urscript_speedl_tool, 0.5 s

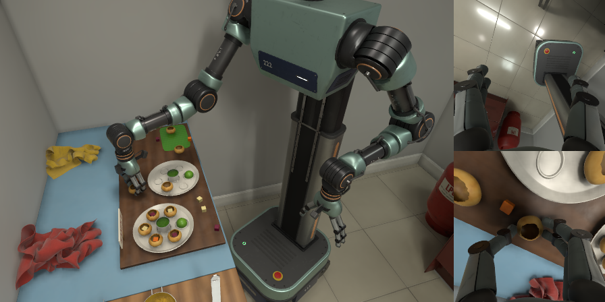R -352 823 805, 0 100 0, 77 0 -63, 39, tips 0 -28 146, 12 28 147, -12 28 147. L 300 816 618, 0 100 0, -64 0 77, 126, tips 0 75 145, 12 -74 147, -12 -74 147. Base. Camera 859, 0 63 78, 100 1 0

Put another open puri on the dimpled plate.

speedl(in_tool([0.001, 0.000, -0.016, 0.00, 0.00, 0.00]), a=5) # right
rq_move(211) # right
set_thumb([0.000, 0.004, -0.004]) # right
set_index([0.000, -0.002, -0.002]) # right
set_middle([0.000, -0.001, -0.002]) # right
speedl(in_tool([0.000, 0.000, 0.000, 0.00, 0.00, 0.00]), a=5) # left
rq_move(0) # left
set_thumb([0.000, 0.000, 0.000]) # left
set_index([0.000, 0.000, 0.000]) # left
set_middle([0.000, 0.000, 0.000]) # left
set_base([0.000, 0.000, 0.000])
